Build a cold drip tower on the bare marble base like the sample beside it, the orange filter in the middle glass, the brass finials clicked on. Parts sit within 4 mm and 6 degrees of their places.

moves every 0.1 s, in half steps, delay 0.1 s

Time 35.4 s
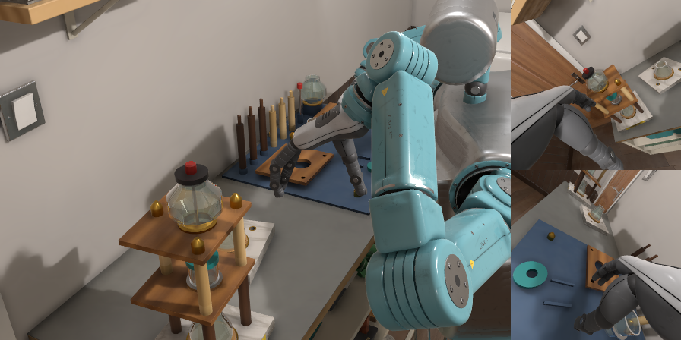C530 R554693648500600499416500446072t515503624i524590626m507590625e627619627 L512616443500600500599500484096t515512623i521394624m504394625e534611380

R568512585502504499500
R565512585
R565512585502502499500
R564518583502504499500
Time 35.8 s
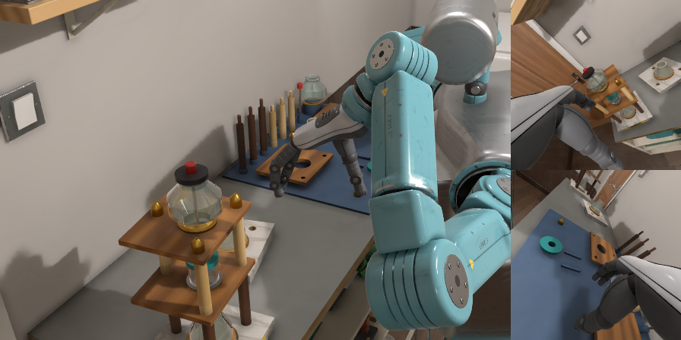C530 R569695666499600500415499448072t515503624i524590626m507590625e624623629 L513616443500600500599500484096t515512623i521394624m504394625e534611380

R560526576e454546521
R544532558e451550516 Le497502499
R523536530e460538510 Le497500502
R508528514e471520506
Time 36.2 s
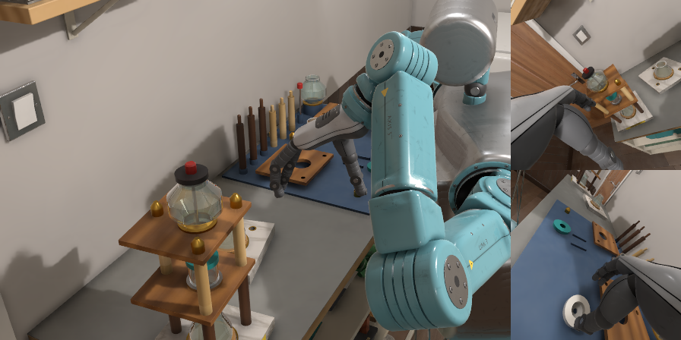C530 R579701680499600500414499449072t515503624i524590626m507590625e615632632 L512616443500600500599500484096t515512623i521394624m504394625e534611381

hold
hold
hold
hold
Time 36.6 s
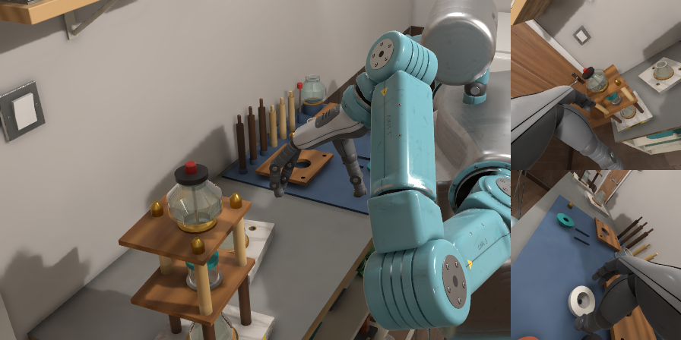C530 R580703681500600500414500449072t515503624i524590626m507590625e613633632 L512616443500600500599500484096t515512623i521394624m504394625e534611381

R500516500499502498500t500506500i499496500m500495500
R502530499
R502532499i500496500m500495500
R500526500t500505500i500496500m500495500
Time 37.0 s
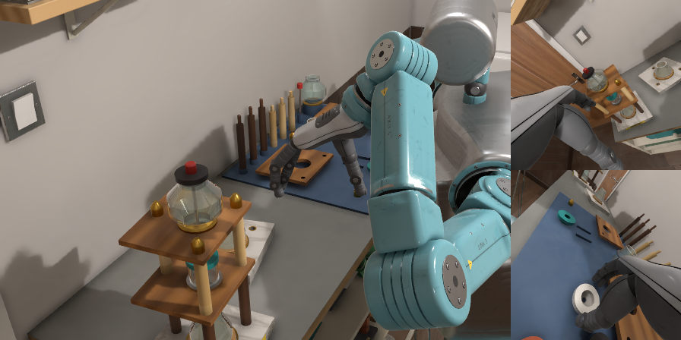C530 R580707681501600500413500450063t515508624i524587626m507586625e611634633 L512616443500600500599500484096t515512623i521394624m504394625e534611381

R498514501t500504500i500496500m500495500
Rt500504500i500496500m500495500
Rt500504500i500496500m500495500
Rt500504500i500495500m500495500
